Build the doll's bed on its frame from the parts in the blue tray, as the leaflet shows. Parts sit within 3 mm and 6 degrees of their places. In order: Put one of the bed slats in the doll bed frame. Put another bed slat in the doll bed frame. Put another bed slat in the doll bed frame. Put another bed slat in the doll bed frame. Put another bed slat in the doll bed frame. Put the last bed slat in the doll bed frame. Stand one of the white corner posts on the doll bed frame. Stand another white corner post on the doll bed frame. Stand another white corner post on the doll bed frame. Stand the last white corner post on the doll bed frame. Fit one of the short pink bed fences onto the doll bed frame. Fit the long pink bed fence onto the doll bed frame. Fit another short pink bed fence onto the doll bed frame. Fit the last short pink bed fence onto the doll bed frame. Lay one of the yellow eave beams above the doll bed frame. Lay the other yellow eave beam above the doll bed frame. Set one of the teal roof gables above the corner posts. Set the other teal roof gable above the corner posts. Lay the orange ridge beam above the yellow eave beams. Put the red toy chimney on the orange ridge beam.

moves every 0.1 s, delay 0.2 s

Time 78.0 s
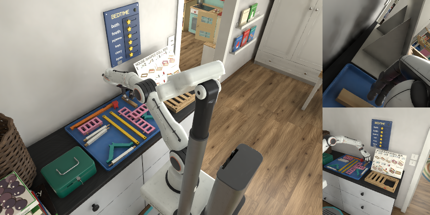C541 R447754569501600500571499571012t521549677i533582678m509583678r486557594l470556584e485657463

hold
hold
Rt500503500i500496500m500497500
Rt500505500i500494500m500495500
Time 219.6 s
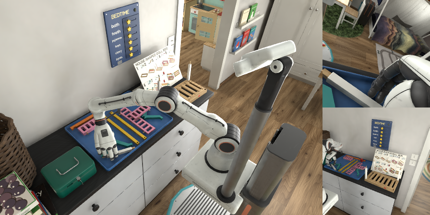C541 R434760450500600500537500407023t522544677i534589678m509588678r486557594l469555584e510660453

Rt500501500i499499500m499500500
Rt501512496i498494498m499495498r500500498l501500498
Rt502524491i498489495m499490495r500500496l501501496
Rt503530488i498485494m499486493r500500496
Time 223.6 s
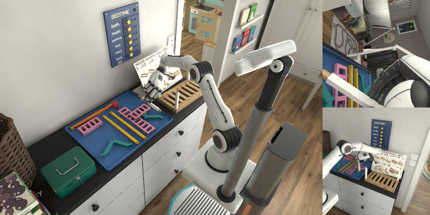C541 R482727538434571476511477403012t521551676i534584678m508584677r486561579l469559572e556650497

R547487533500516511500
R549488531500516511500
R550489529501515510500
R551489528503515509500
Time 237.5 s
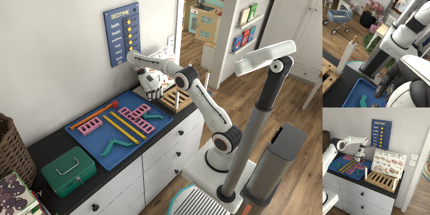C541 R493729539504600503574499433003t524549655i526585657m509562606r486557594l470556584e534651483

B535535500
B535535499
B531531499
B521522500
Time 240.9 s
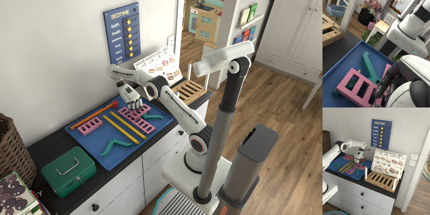C541 R460755541507600501573495432003t524549655i526585657m509562606r486557594l470556584e498669488

R501512499
R501509499
hold
R501501499
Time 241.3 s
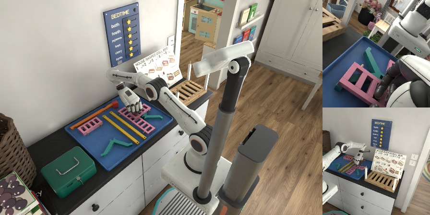C541 R459761541507600500573495432003t524549655i526585657m509562606r486557594l470556584e497672489

hold
R501500500i499501500
Rt500504500i500497500
Rt500506500i500495500
hold
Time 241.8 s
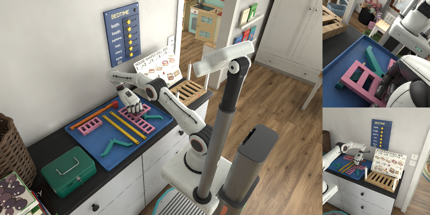C541 R459762541507600500574495432003t524549655i525585657m509562606r486557594l470556584e497673489

Rt500499499i501494499
Rt500501498i501497498m500500499
Rt500505497i501495497m500500496r500500497l501500497
Rt501510496i501493496m500499495r500500496l501501496
Ri501492496m500500495r500500496
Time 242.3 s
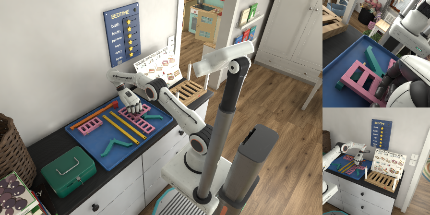C541 R459762541507600500574495432000t525550655i526581657m509561605r486557594l470556584e497673489

Rm500500495r500500496l501501496
Rm500500495r500500496
Rm500500496r500501496l500501497
Rm500500496r500501496l500501497
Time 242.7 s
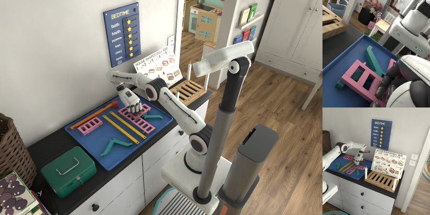C541 R459763541507600500574495432000t525552654i526581656m509561599r486557589l470557580e497673489

Rm500500496r500501496l500501497
R501498499
R501492499m500501497r499501497l500501497
R501484500
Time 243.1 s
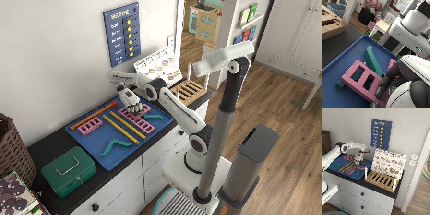C541 R459763541507600500574495432000t525552654i526581656m509561593r486558584l470558575e497673489

R501478500m500502498r499502498l500501498
R501478500
R501483499
R501487499r500502499
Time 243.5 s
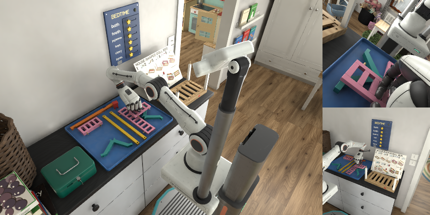C541 R459757541507600501574495432000t525552654i526581656m509563590r486559580l469559573e498670488

R501493499
hold
hold
hold
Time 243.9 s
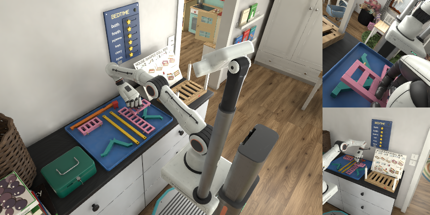C541 R459751541507600501574495432000t525552654i526581656m509564589r486561580l469559572e498668488

R502487495499503501500
R501476488497507502500
R499471478493514504500
R495473469490520506500
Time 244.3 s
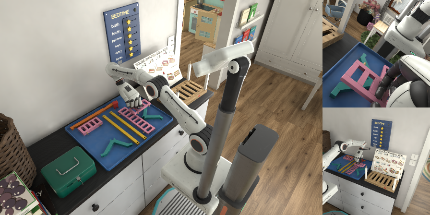C541 R459750540507600500572495431000t525552654i526581656m509564589r486561579l469559572e499667487

R490475466488524507500
R486479467485525506500
R484482471482524505500
R484484474481524505500
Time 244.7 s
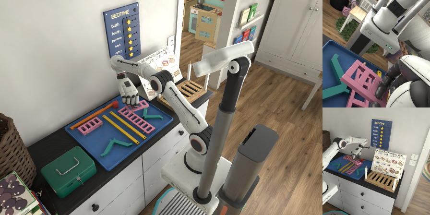C541 R455738528496599488552492415000t525552654i526581656m509564589r486561579l469559572e504658486

R484484477479523504500
R486484480478521504500
R487485483477520503500
R489482485475520503500
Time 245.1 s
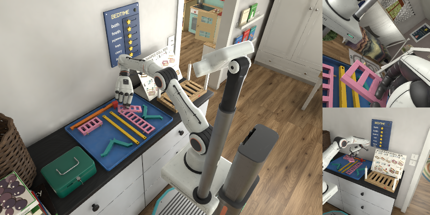C541 R447730516482592467521470407000t525552654i526581656m509564589r486561579l469559572e509656489

R491482488475518503500
R493481491475517502500
R494479493474517502500
R495478495473516503500
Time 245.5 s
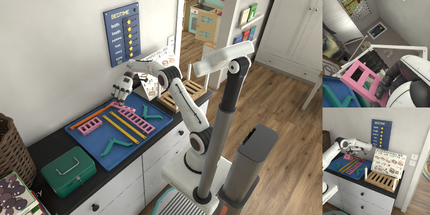C541 R441722508466576445497441419000t525552654i526581656m509564589r486561579l469559572e513655492

R496479498474515503500
R496478500473516503500
R498478502473515503500
R499478504473515503500
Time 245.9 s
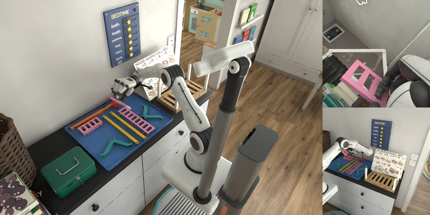C541 R437711506449552431483416449000t525552654i526581656m509564589r486561579l469559572e518654493

R499480507473515503500
R500481508474514503500
R501483510474513502500
R502484512473514502500
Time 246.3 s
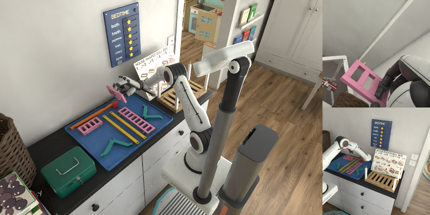C541 R435700508431522431479403490000t525552654i526581656m509564589r486561579l469559572e521651493

R504486514473514503500
R505488514474513503500
R507491516473513504500
R508493517474513504500
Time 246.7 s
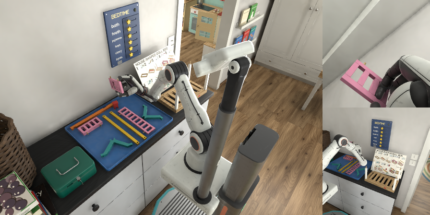C541 R435692515418495444485406532000t525552654i526581656m509564589r486561579l469559572e522647490

R511496518473513505500
R513498518474513506500
R516501518474513507500
R518503519474513508500
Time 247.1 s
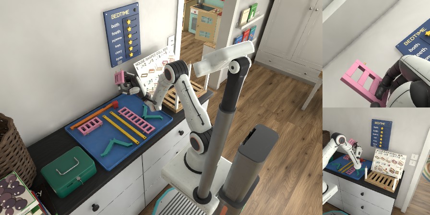C541 R439688524410472468499426567000t525552654i526581656m509564589r486561579l469559572e521643485

R521505519476513510500
R523505518477513512500
R525506518477513515500
R526507517479513516500
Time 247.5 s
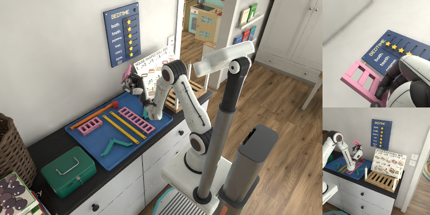C541 R446689534410455500521457588000t525552654i526581656m509564589r486561579l469559572e517640479

R528508516480514518500
R529509515482514520500
R528510513484515521500
R527511511485515522500
